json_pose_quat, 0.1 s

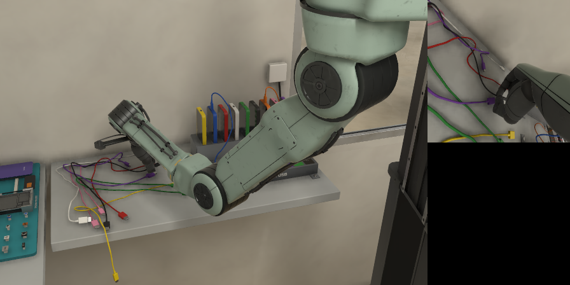R 436 -569 866, -29 -1 -96, 3 -100 0, 0, tips 22 48 129, 25 62 131, 8 54 75, -13 52 68. Camera 285 672 1612, -2 -88 -47, -100 2 -1
{"arm": {"position": [0.436, -0.569, 0.866], "rotation": [0.001, 0.989, 0.013, -0.145], "gripper": 0.000, "thumb": [0.022, 0.048, 0.129], "index": [0.025, 0.062, 0.131], "middle": [0.008, 0.054, 0.075], "ring": [-0.013, 0.052, 0.068]}}

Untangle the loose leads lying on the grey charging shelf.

{"arm": {"position": [0.431, -0.594, 0.862], "rotation": [0.010, 0.986, 0.113, -0.121], "thumb": [0.025, 0.068, 0.116], "index": [0.030, 0.042, 0.117]}}
